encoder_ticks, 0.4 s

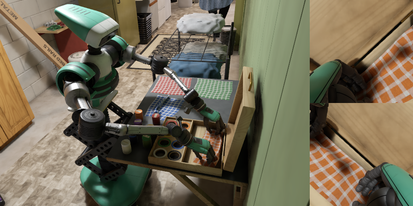R joints 90 52 -99 83 -119 32 -142, 659 -250 24, 13 6 -99, 97 18 14, 17, tips 15 32 124, 21 64 125, 4 64 125, -12 65 122, -28 67 109. L joints 83 5 -88 55 41 -49 55, 686 -66 24, 14 -5 -99, -97 21 -15, 18, tips 15 -33 124, 21 -63 125, 3 -69 127, -12 -65 122, -28 -66 109. Torso joints 218. Base. Camera 725 -1030 837, -28 79 -55, 96 28 -8
3069,2644,923,2991,700,2415,431,17,15,32,124,21,64,125,4,64,125,-12,65,122,-28,67,109,2991,2101,1052,2677,2514,1491,2676,18,15,-33,124,21,-63,125,3,-69,127,-12,-65,122,-28,-66,109,218,0,0,2048

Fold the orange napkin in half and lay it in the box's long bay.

3065,2659,923,3013,682,2416,446,22,14,27,125,21,63,125,4,64,125,-12,65,122,-28,67,109,2985,2128,1051,2744,2494,1461,2710,5,16,-40,122,21,-58,124,4,-62,124,-13,-59,122,-28,-60,109,218,0,0,2048
